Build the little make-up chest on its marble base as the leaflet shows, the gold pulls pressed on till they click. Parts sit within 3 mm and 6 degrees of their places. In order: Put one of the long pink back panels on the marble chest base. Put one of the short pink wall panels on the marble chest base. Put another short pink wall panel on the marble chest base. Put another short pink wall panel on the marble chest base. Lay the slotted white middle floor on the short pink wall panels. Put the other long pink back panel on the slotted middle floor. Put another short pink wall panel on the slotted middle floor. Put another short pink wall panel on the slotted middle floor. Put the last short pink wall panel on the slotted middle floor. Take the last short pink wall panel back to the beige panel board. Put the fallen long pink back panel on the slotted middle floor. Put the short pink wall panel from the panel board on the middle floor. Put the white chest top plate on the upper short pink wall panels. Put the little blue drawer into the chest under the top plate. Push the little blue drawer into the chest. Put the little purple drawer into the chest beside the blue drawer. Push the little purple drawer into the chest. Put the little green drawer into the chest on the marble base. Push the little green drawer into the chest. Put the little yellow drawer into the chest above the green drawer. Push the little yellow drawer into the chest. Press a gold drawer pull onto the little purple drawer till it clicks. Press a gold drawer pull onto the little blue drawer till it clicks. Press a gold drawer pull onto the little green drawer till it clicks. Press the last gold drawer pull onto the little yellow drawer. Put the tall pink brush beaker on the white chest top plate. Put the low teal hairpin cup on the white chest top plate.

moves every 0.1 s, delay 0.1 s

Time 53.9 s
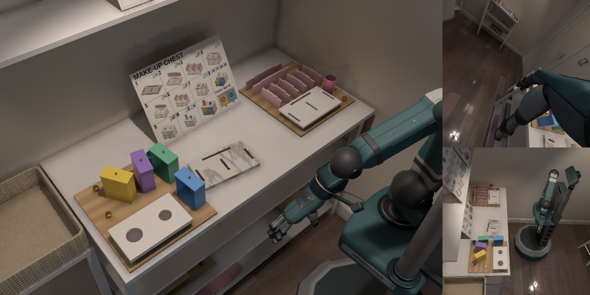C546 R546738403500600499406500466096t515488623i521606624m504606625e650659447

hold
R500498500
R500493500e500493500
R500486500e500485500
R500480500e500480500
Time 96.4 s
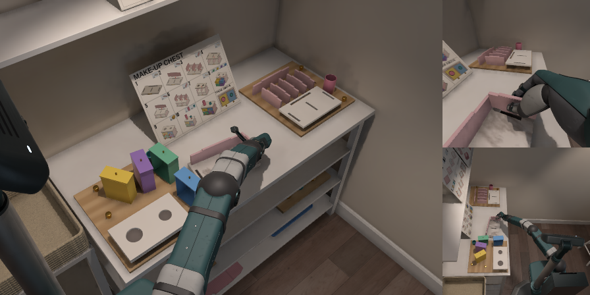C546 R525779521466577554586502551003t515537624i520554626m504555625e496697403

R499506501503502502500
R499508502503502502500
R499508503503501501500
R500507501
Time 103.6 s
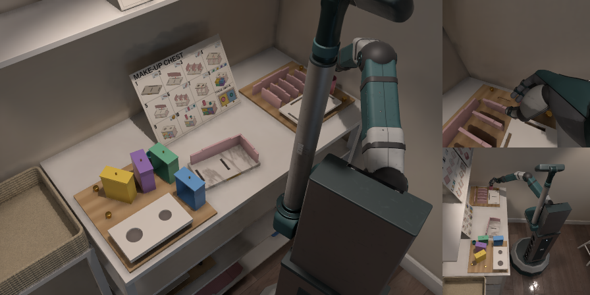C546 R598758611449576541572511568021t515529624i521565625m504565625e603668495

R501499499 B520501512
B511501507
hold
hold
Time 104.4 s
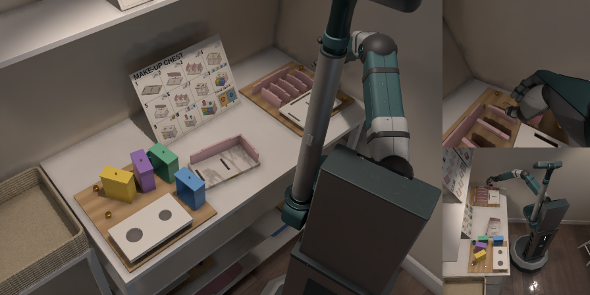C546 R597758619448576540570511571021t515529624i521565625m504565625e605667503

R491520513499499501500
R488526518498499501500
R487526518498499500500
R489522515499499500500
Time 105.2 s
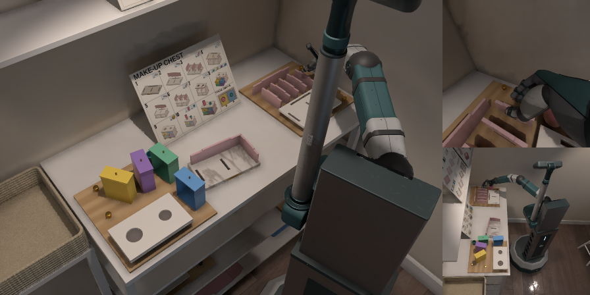C546 R589774629446576536568514572021t515529624i521565625m504565625e602687511

hold
R501507500
R501516500500500500500
R500522499
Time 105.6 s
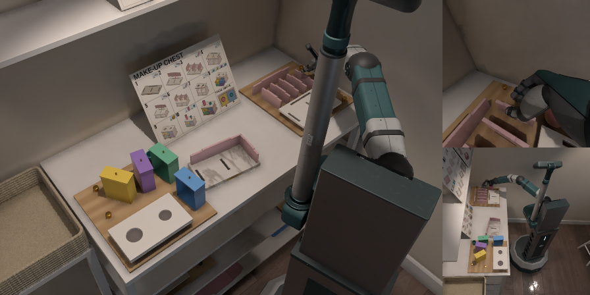C546 R589775629446576536568514572021t515529624i521565625m504565625e602689511

R500523500
R500520500
R500514500
R501506499
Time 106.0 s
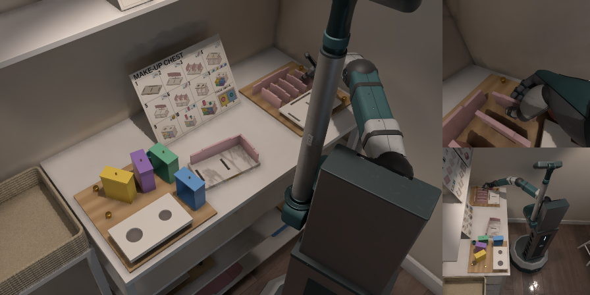C546 R589785629446576536568514572021t515529624i521565625m504565625e602696513

R501502499
hold
hold
R500500500t500506500i500495500m500495500
hold
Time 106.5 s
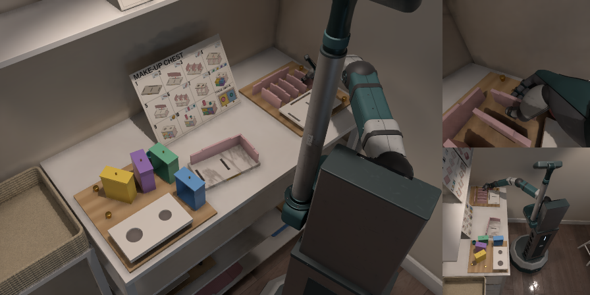C546 R589787629446576536568514572021t515529624i521565625m504565625e602697513

Ri500495500m500494500
Rt500505500i500494500m500494500
Rt500504500i500495500m500494500
Rt500505500i500494500m500494500
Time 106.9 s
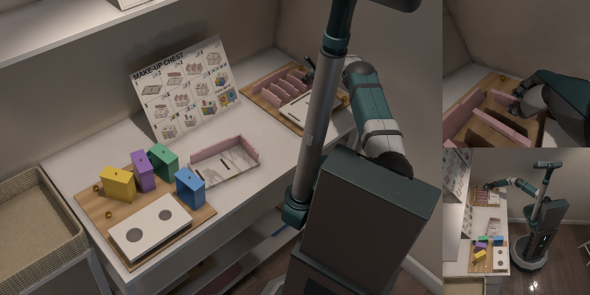C546 R589787629446576536568514572009t515535624i521559626m504559626e602697513

Rt500502499i500498499m500499499
Rt501508497i500495498m500498498
Rt501514495i499493497m500496497
Rt502516494i499490496m501494497
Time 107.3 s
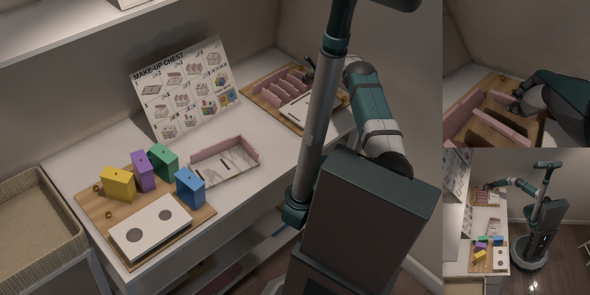C546 R589787629446576536568514572005t515536625i521556626m504557626e602697513

hold
hold
R500494500
R500486500
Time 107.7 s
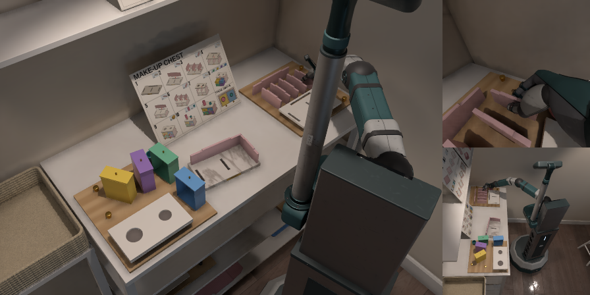C546 R589787629446576536568514572003t515538624i521556625m505556625e602697513

R500476499
R498469499
R491466499500499500500
R480467498500497499500
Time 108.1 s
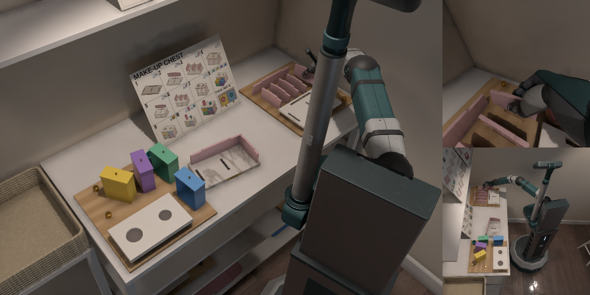C546 R589777629446576536568514572003t515538624i521556625m505556625e602690512

R460472494501493499500
R441477491502490498500
R430480487502488498500
R429481484501488498500
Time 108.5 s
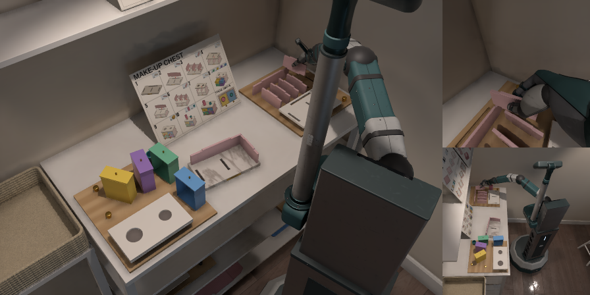C546 R573765626444576532560512579003t515538624i521556625m505556625e596681508

R439483484501489499500
R452487486501492499500
R467491490501494500500
R479495493501496500500
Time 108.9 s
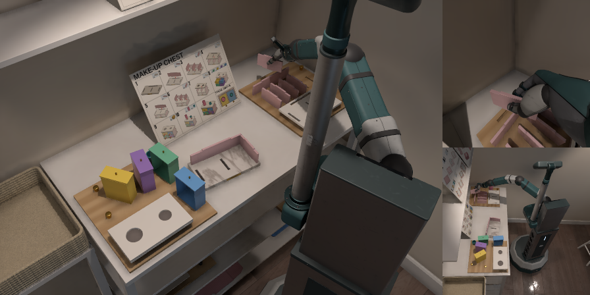C546 R547758620441577524547509588003t515538624i521556625m505556625e585676504

R489497496
hold
hold
hold
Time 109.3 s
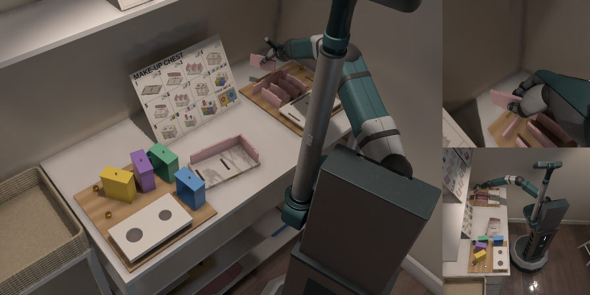C546 R541756618441577523545508589003t515538624i521556625m505556625e583675503

B499500499
B495500498
B488500495
B482500492
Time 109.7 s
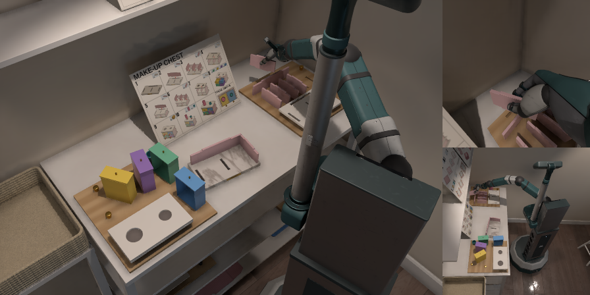C546 R541756617441577523545508589003t515538624i521556625m505556625e583675503

R500499499 B477500489
B471500487
B465500485
B460501482
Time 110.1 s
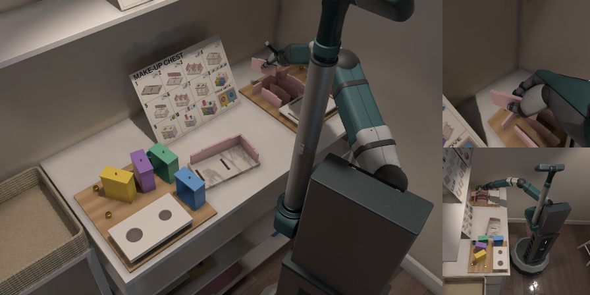C546 R542757610441577525548508587003t515538624i521556625m505556625e580675495

B456501479
R502500500 B451501478
B447501476
R500499499500500500500 B443501474
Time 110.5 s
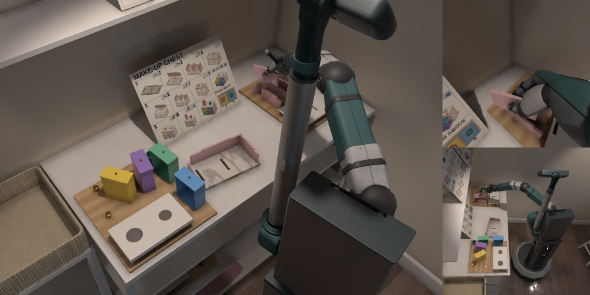C546 R543757596443577529554508584003t515538624i521556625m505556625e573675480

B439502472
B436502470
B433502470
B431502470
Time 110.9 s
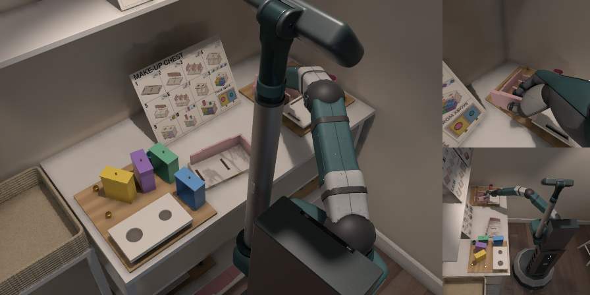C546 R542756579446577534561508579003t515538624i521556625m505556625e563675461

B430502468
B429502467
B428502467
B427502467
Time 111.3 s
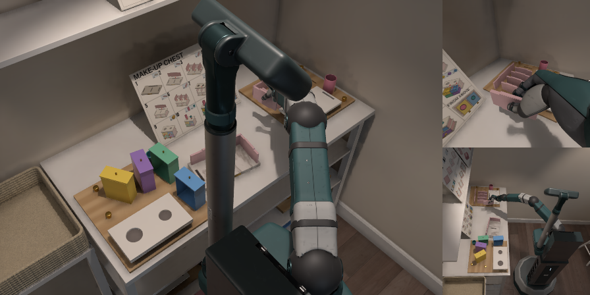C546 R539757559450577539569508572003t515538624i521556625m505556625e548675440

B428502467
B429502467
B430502467
B432502469
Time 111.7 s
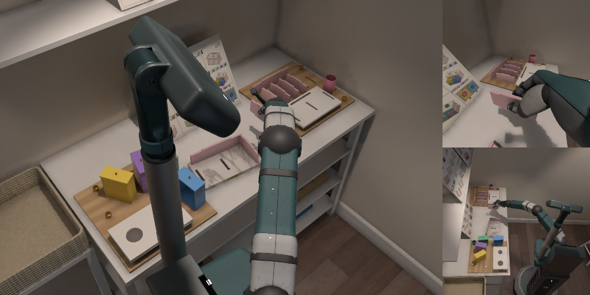C546 R534756539454577544576508565003t515538624i521556625m505556625e531675419

B434502470
B438502472
B441502473
B444502475
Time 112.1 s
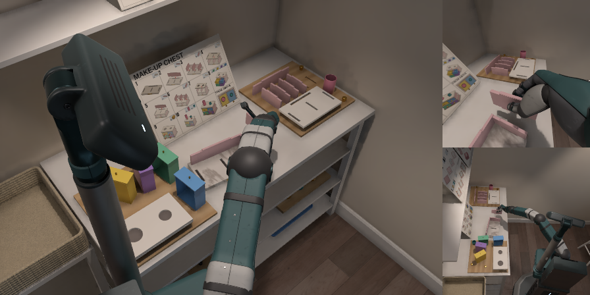C546 R528756521459577548582508557003t515538624i521556625m505556625e514675402

B448502477
B452502479
B457501482
R500500500 B462501485
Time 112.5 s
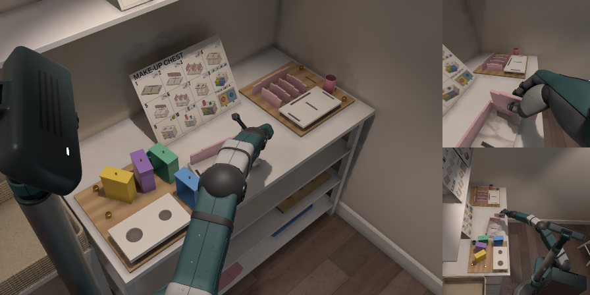C546 R523756508462577551586508551003t515538624i521556625m505556625e499675390

Rt501513496i500489496 B468501486
B473501488
B479501492
B485501494
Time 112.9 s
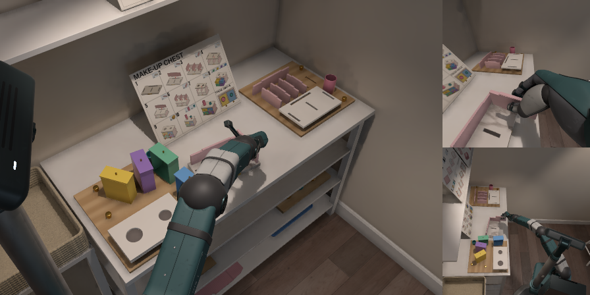C546 R518756500464577553588508547003t515538624i522555625m505557625e488675383

B491501496
B496501497
hold
hold
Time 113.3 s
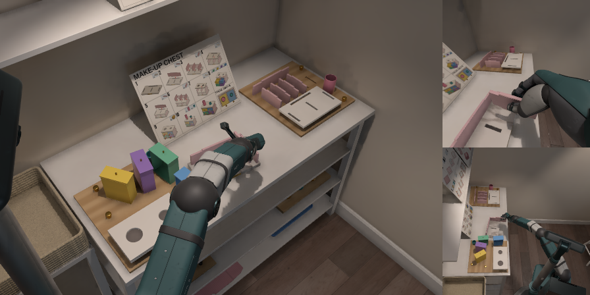C546 R516756498465577553588508547003t515538624i522555625m505557625e485675381

R495506503500499500500 B500500500
R489515507500498500500
R480527513500497500500
R473537517501496500500
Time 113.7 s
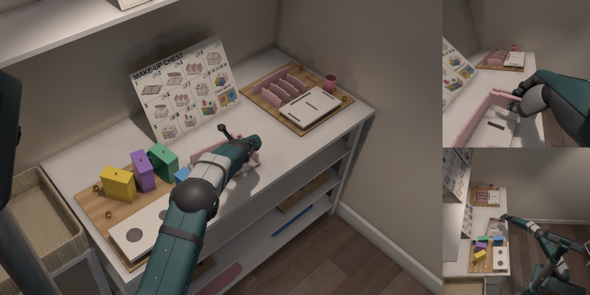C546 R513761501464577552587508549003t515538624i522555625m505557625e484677382

R477538515501497500500
R483533512500498501500
R491523508
R495515505501499500500
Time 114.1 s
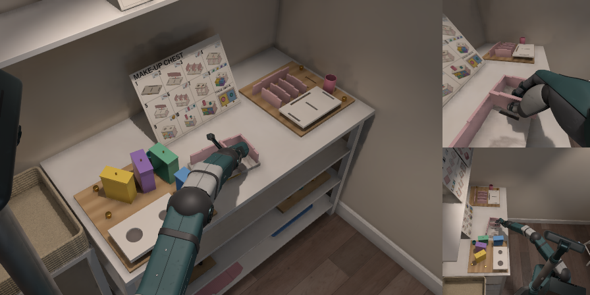C546 R504777507461577550585509553003t515538624i522555625m505557625e481692388

R498507502
Rt502514495
hold
hold
R499505502
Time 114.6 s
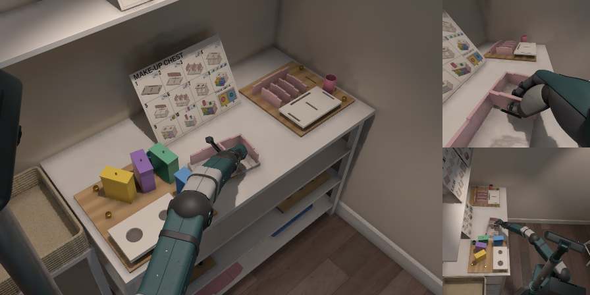C546 R503779508461577551584508553003t515538624i522555625m505557625e481696389

R498510504501500501500
R498511504
R499508502
R500506500
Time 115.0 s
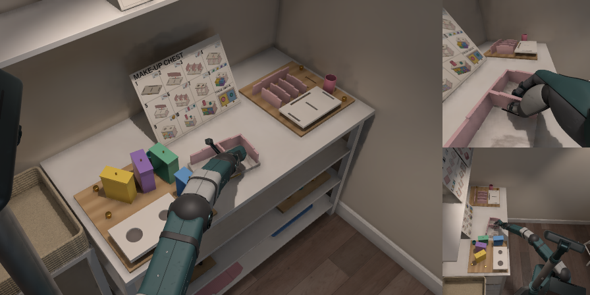C546 R502783509460576551584508553003t515538624i522555625m505557625e481701389

R500506499
hold
hold
Rt502511496i499492497m500495498
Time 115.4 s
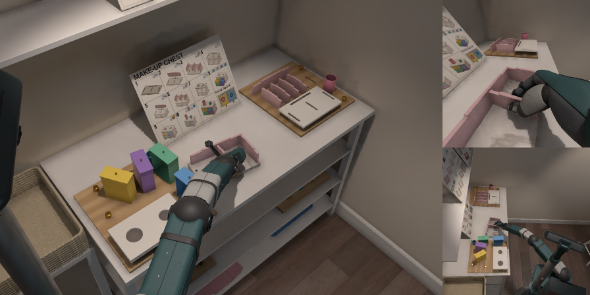C546 R502785509460576552584508553003t516538624i522555625m505557625e480703390

Rt501504499i500497499m500498499
Rt500499500i500501500m500501500
Rt500497500i500503500m500503500
Rt500495500i500505500m500505500
Rt500489500i500512500m500511500
R500499500500500500500t499491500i499509500m500508500
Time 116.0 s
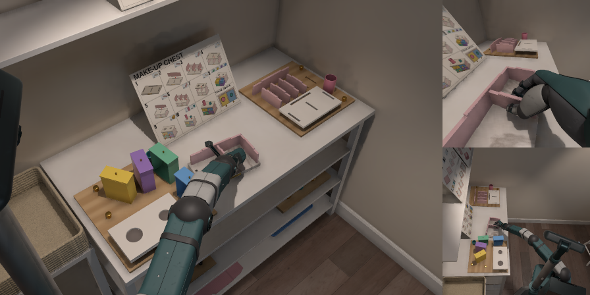C546 R502785509460576551584508553012t516533624i522560625m505561625e481703390

Rt499495500
Rm499501500
R500500500
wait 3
R500492500t500503500i500498500m500499500
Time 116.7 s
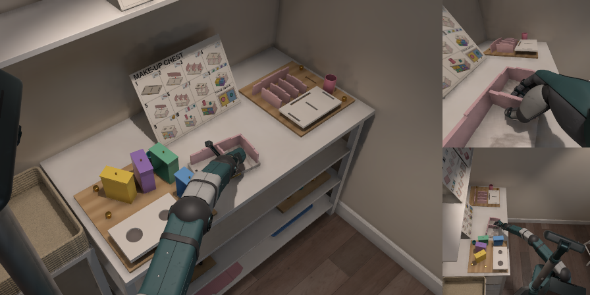C546 R502785509460576551584508553026t515526624i521567625m504567625e480703390

R501483500t501508498i500495499m500497499
R502473499t500504499i500498499m500498499
R506468496499501500500t500499500i499500500m500499500
R520474489498503500500i500501501
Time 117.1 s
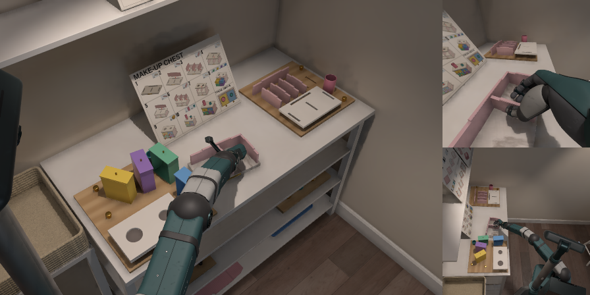C546 R503778509460576552585508553018t516532623i521564625m504565625e481697389

R537483480498505500500i500501501
R555489467496508500500
R567490457495510501500
R569491452495511501500
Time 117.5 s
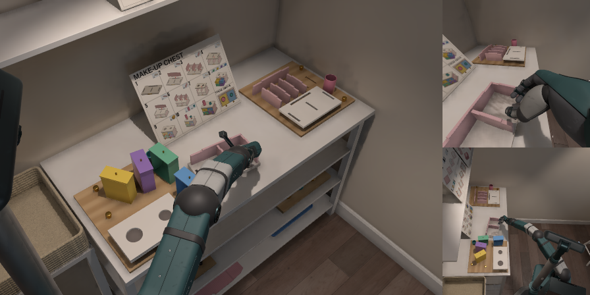C546 R518770500464578552588510546022t515529624i521565626m504565625e487686384

R565492451495510501500
R553493456496508501500
R541495464497507501500
R528497475497505501500
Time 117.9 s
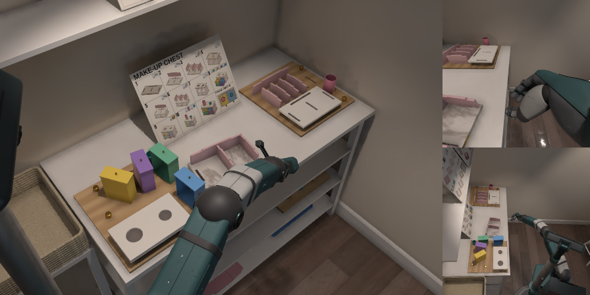C546 R546766480471580552594514531022t515529624i521565626m504565625e497676376

R517498484
R508499492499501500500
hold
hold
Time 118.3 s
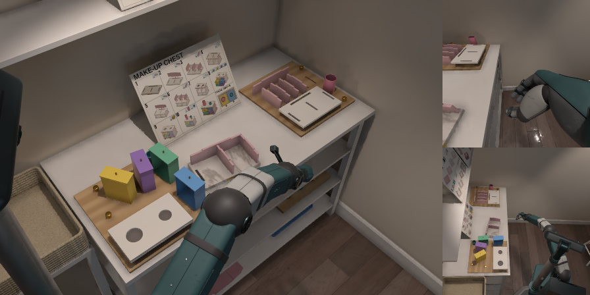C546 R554765473473582551595515526022t515529624i521565626m504565625e501673372

R501500500
hold
B506500502
B516500506
B527500510
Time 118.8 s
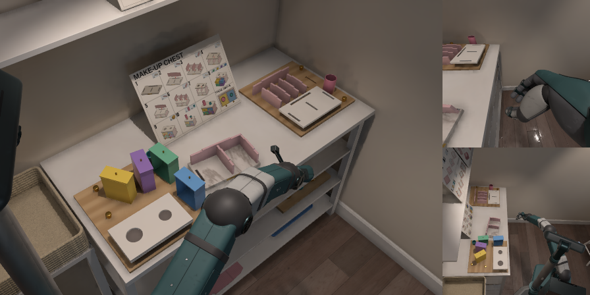C546 R554765473473582551595515526022t515529624i521565626m504565625e501673373

B538500513
B547501517
B554501520
B559501521
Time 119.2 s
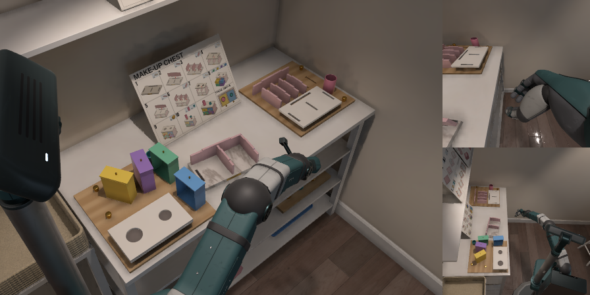C546 R561765483471582550594515530022t515529624i521565626m504565625e513673381

R499500500 B564501523
B565501525
B564501525
B561501524
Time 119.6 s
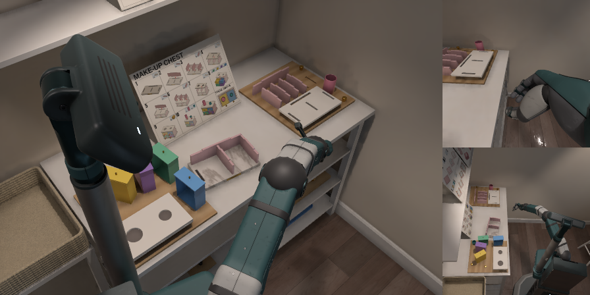C546 R574765501467582548592516537022t515529624i521565626m504565625e533673395

B556501522
R500499500 B550501519
R501500500 B541501515
B532501512
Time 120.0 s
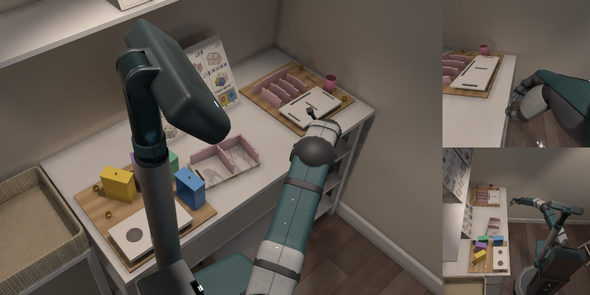C546 R584765519464582545589516543022t515529624i521565626m504565625e550673410

B520500507
B509500502
B506500505
B512500513
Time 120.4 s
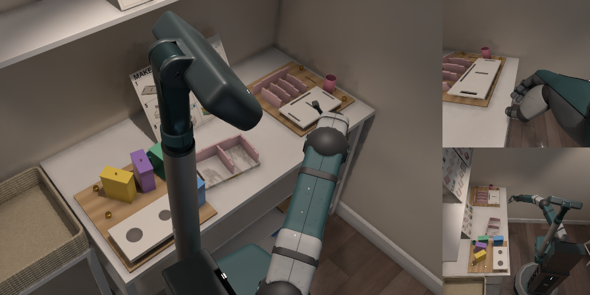C546 R588766525463582544588516545022t515529624i521565626m504565625e556673416

B522501523
R501501501 B532501531
R499500501 B540502538
B548502546
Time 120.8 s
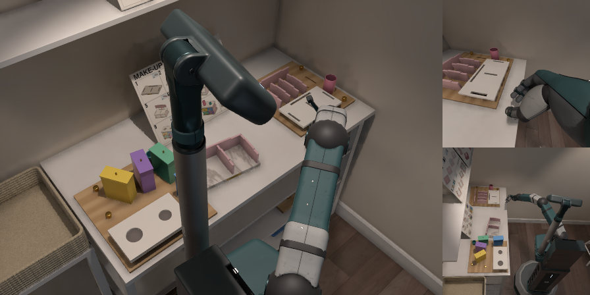C546 R583765534460582542585515550022t515529624i521565626m504565625e559673424

B555503552
B561503557
R499501500 B565504561
B566504563
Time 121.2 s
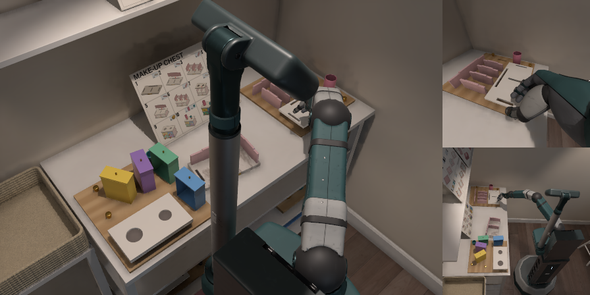C546 R569765556454582535576516563022t515529624i521565626m504565625e563673443

B566504563
B566504562
B563504560
B559503555
